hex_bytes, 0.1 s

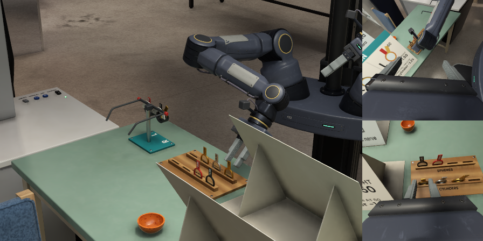R 144 816 1513, -57 71 -42, -60 0 80, 30. L 405 569 1576, -76 65 0, 28 32 91, 110. Camera 1686, 0 41 91, 100 1 0

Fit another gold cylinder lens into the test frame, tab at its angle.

7FF803808800800800BA6800800800800800800000
